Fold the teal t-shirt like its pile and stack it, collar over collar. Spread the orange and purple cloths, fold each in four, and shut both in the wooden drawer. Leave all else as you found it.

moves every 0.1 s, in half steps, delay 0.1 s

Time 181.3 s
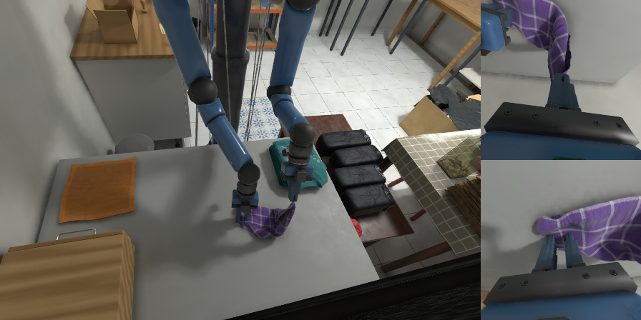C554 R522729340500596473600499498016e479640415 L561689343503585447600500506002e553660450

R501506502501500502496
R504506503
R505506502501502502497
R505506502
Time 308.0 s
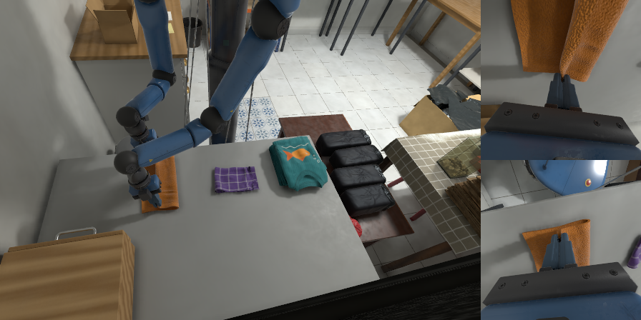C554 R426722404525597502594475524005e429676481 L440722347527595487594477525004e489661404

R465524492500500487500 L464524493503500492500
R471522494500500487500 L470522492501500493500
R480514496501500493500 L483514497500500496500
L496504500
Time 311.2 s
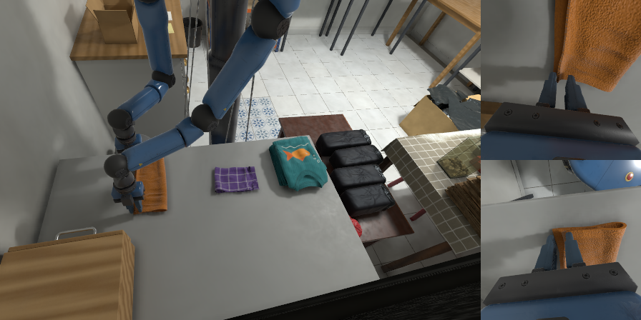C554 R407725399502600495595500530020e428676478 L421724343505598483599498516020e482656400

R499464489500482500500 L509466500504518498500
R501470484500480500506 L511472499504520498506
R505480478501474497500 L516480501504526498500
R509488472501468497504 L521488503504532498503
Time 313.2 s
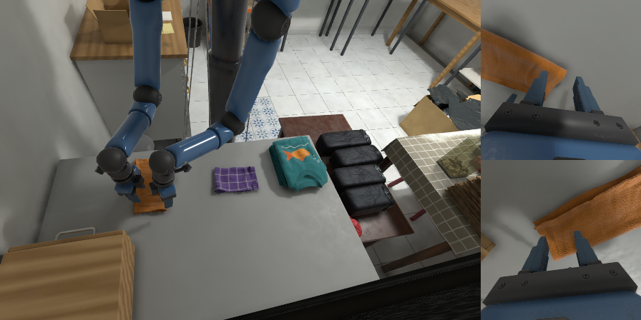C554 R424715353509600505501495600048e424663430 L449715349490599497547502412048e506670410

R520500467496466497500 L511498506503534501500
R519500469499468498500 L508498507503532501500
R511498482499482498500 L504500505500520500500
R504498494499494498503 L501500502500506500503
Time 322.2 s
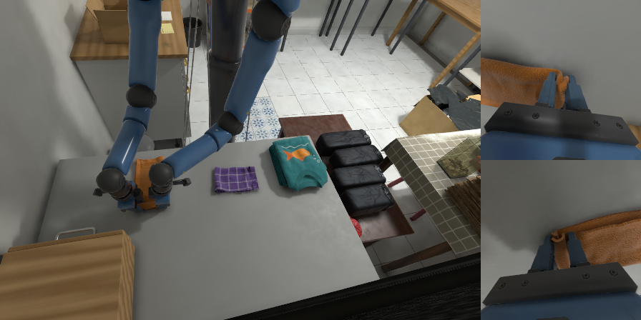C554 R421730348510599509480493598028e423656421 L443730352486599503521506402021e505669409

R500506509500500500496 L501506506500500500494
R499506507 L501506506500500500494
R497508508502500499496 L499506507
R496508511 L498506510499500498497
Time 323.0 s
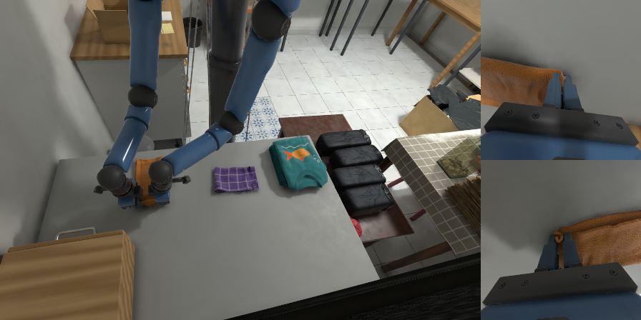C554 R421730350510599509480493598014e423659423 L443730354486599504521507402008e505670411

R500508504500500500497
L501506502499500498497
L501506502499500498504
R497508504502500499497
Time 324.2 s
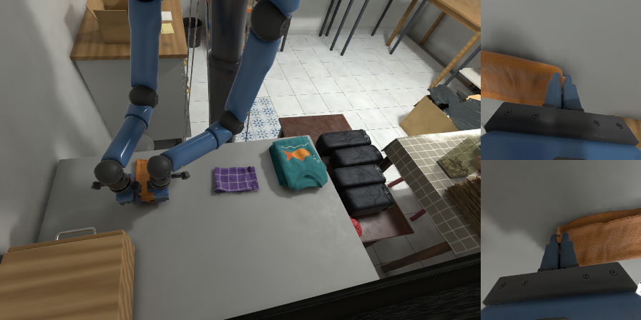C554 R420724352511599508478495597008e422661427 L442724356487599502523505403008e505670412

R494462525488500499500 L495464527488500497500
R494466529490500498500 L493466532489500496500
R493472532489500496500 L492472535489498496500
R492478535489500496500 L492478535490498498500
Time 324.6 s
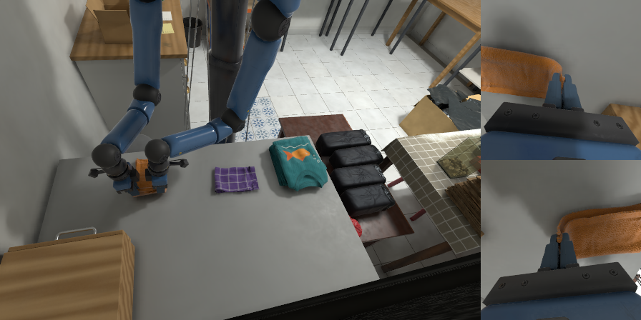C554 R419716358512599500478503598008e422666436 L441716362489599494523497403008e507672417

R491482537490500498500 L493482536490500498500
R490486536490502498500 L493484536490500498500
R495492522 L494492525493500499500
R499498507497500499500
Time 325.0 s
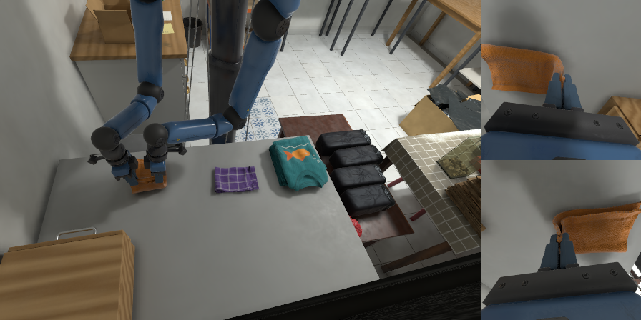C554 R417712365515599492479511597008e422671447 L439712370491599487524489404008e508673422

hold
hold
R500500500
hold
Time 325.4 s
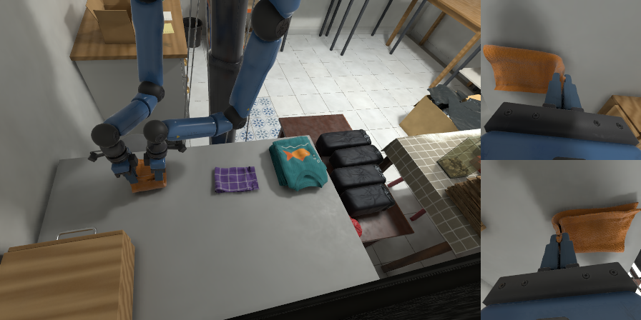C554 R417712366515598491479512597008e423671448 L439712371491599486524488404008e509673422

R497502512498500501500 L499500512496500497500
R494504529493500499500 L494504529492500497500
R490508540488500497500 L491508542488500499500
R490512544488500497500 L490512544488498497500
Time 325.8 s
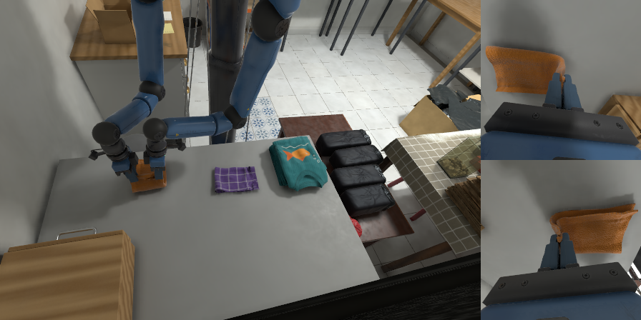C554 R416712369515598489479514597008e423672452 L438712373492598483524486404008e509673424

R490516544490502498500 L490516544488498497500
R489520543488502499500 L490518544488500499500
R491524542488500497500 L491524542488500499500
R493528541488500497500 L491528542489500496500
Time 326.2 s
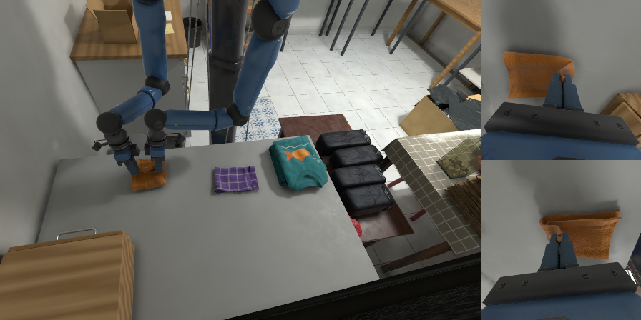C554 R414716379517596480481523595008e425675466 L436716383494596474524476406008e512674428

R492532539488502497500 L491534542489500496500
R492538539488500497500 L493538543488500497500
R493530532490500498500 L496530533490500498500
L498514514
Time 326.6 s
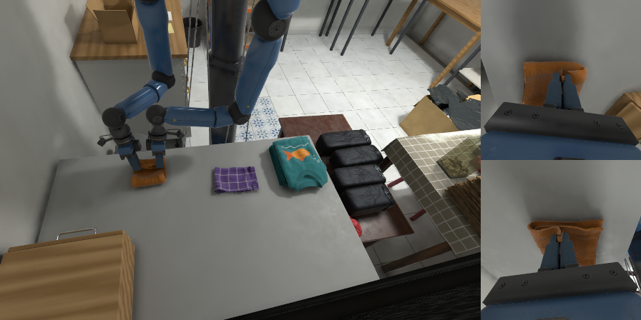C554 R412723388520594471481532593008e429676479 L434723392496594466524467408008e513675431

R499502503
hold
hold
hold
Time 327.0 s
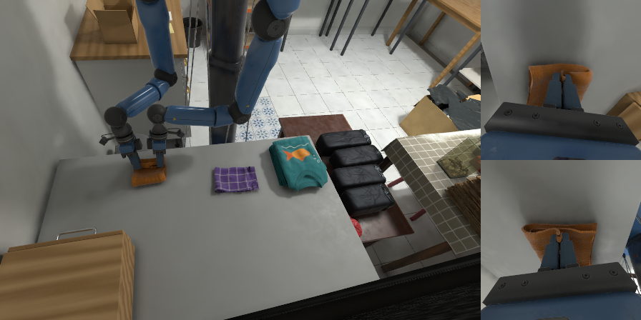C554 R411725390520593469482534592008e430675482 L433725394496593464523466409008e513675432

R499500507503500501500 L500498509503500501500
R500500513507500501500 L499498516507500501500
R500500515510500502500 L499500516508500503500
R499498512510500502516 L499500512508500503516
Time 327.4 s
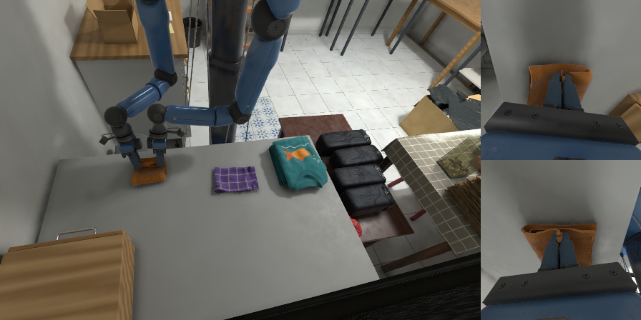C554 R411725391519594472482532593008e430675482 L433725396496594467524468408008e514675432

R498500510507500501500 L500500509507500501500
R498500510505498502500 L499500507507500501500
R498500510505498502500 L498500510507500501500
R498500510505500502500 L498500510505500502500
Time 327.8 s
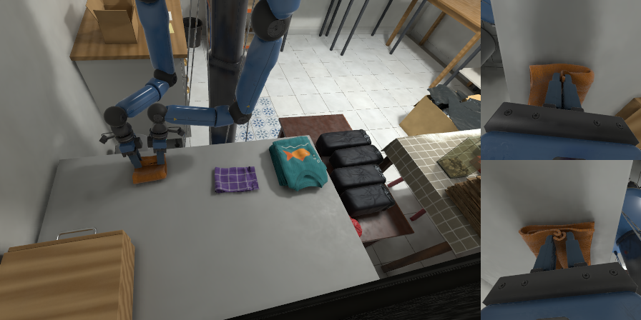C554 R411725394518596477481526595024e430676481 L433725398494596472524474407008e514675432

R498500510507500501500 L498500510505500502500
R497500512507500501500 L497500512507502501500
R497500517508500503500 L496498515510502502500
R496500520511500504500 L495498518510500502500
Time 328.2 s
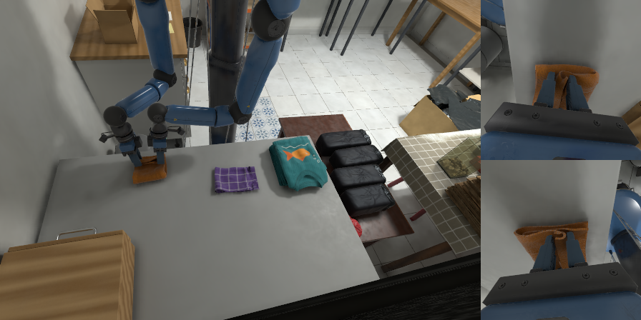C554 R410725396517597482480521596024e429676480 L432725401493597476524479405024e514675432

R496500520512498501500 L496500520510500502500
R496498520512498501500 L496500520512500503500
R496498520510500502500 L496498520510500502500
R497496517508500503500 L497496517510500502500
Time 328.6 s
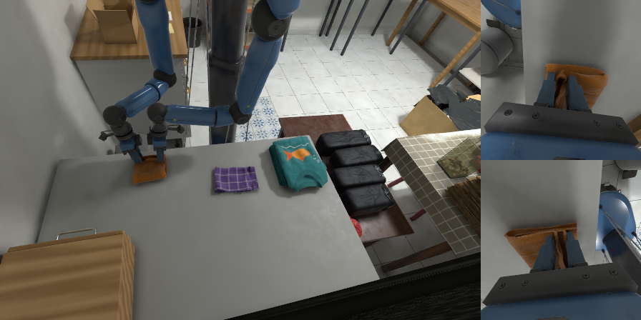C554 R409725400515598490479513597024e429676480 L431725405491598485524487404024e514675432

R497494512510500502500 L496494515510502502500
R498490510510500502500 L498490510508502503500
R498484505 L500484504
R498480501501500502503 L500480500502500499503
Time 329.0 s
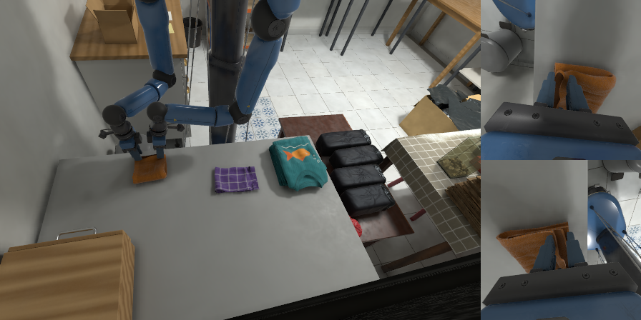C554 R409723403514599497479506598024e429676479 L431723408489599491523494403024e514675431

R500472500 L500472500
R502464499 L499464498
R503458496 L500458496
R502456495 L502458495
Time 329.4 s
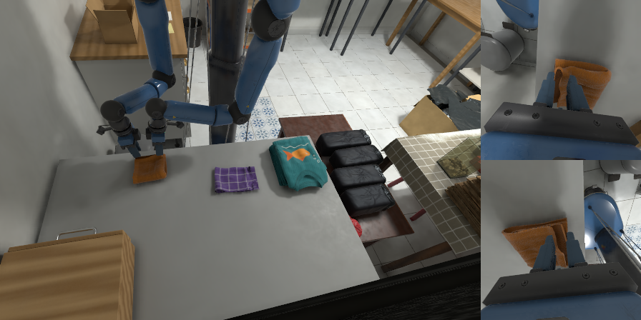C554 R409717403513599497479505598027e429676478 L431717408490599492523495403027e513674431

R500472496 L503472496
R499490498
hold
hold
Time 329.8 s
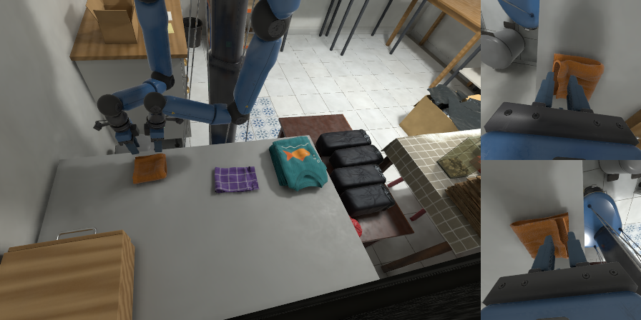C554 R409711403513599497479505598027e428676476 L431711407490599492523495403027e512674431

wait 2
R500496500 L500496500
R501484502e500484500 L500482500e500484500
R501466502e500466500 L500466500e500466500
R500454500e499458498 L500454500e500458500
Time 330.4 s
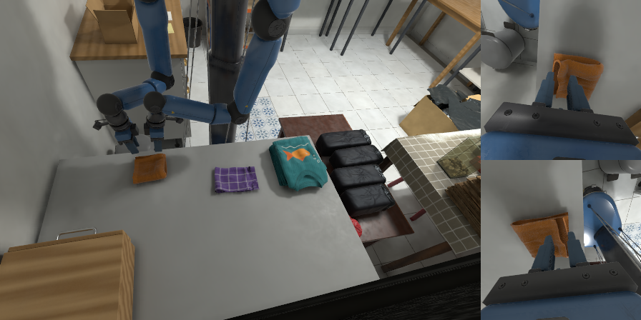C554 R409710403513599497479505598027e428675476 L431710407490599492523495403027e511673431

R500450500e498458496 L501450502e498458501
R500454500e499458498 L500452500e498458501
R500458500e500458500 L500458500e500458500
R500462500e500460500 L500462500e500460500
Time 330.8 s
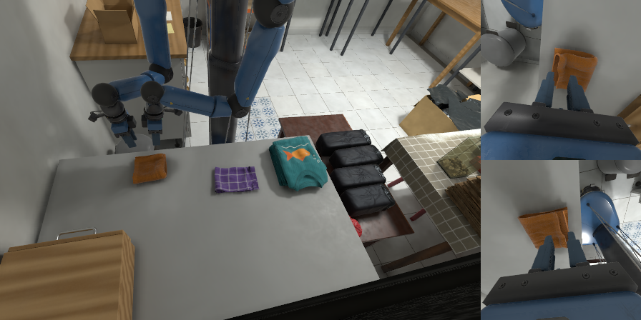C554 R409699403513599497479505598027e428665476 L431699407490599492523495403027e511664430

R500470500e501460502 L500470500e503462501
R501484502e502472504 L500484500e503472501
R501496502
hold
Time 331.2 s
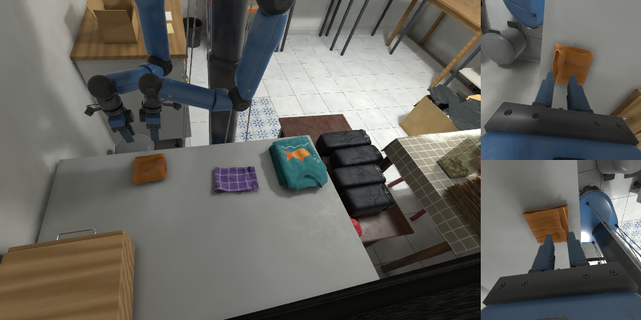C554 R409693403513599497479505598027e428657476 L431693407490599492523495403027e511656431

hold
hold
hold
B501500506
B503500519
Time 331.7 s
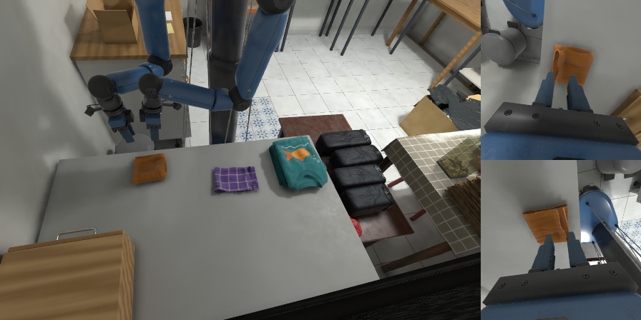C554 R409693403513599497479505598027e428657476 L431693407490599492523495403027e512656431

L500500500 B506499534
B509498546
B511498557
B512498565
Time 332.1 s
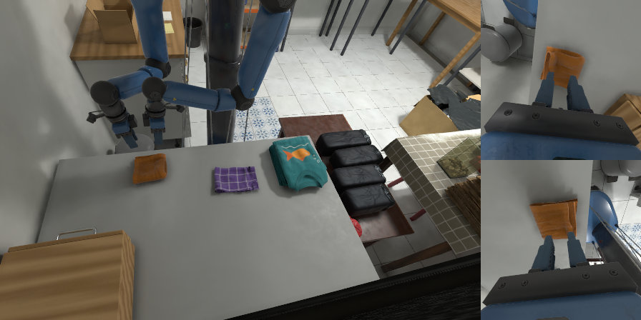C554 R415693394513599498470505595027e427657469 L436693401491599491532494406027e514656431

B513498570
B513498570
B512499568
B511499562
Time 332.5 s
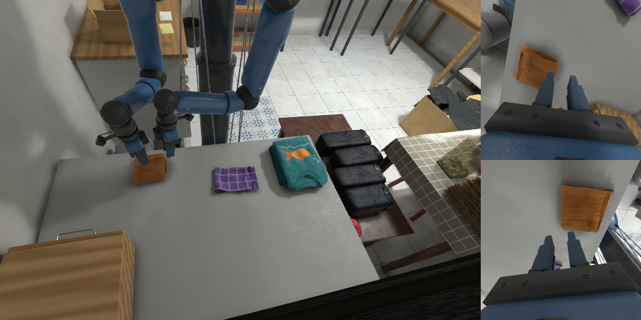C554 R430693376513599501451505587027e426657452 L450693386493599489551495414027e520656433

B510498553
B507498541
B505499527
B502500512
